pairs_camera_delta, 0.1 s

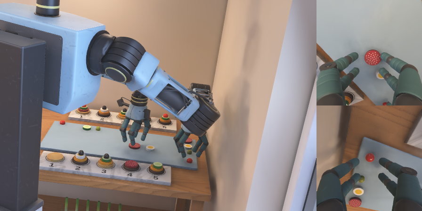R 111 163 1762, -13 93 35, -94 -1 -33, 38, tips 19 -27 131, 19 27 131, -19 28 131, -19 -28 131. L -87 117 1793, -14 93 34, 56 -21 80, 43, tips 19 30 131, 19 -29 131, -19 -30 131, -19 29 131. Base. Camera 804, 13 -93 -35

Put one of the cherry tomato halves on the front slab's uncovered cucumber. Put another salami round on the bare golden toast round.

R: position x=+0 y=+0 z=+0 rotation rx=+0.0 ry=+0.1 rz=-0.1 grip=+1 index index_x=+0 index_y=+0 index_z=+0 middle middle_x=+0 middle_y=+0 middle_z=+0 ring ring_x=+0 ring_y=+0 ring_z=+0 | L: position x=+4 y=+4 z=+8 rotation rx=+1.0 ry=-1.9 rz=-1.2 grip=+1 thumb thumb_x=+0 thumb_y=-1 thumb_z=+0 index index_x=+0 index_y=+0 index_z=+0 middle middle_x=+0 middle_y=+0 middle_z=+0 ring ring_x=+0 ring_y=+0 ring_z=+0 | base forward=+0 left=+0 turn_left=+0.0
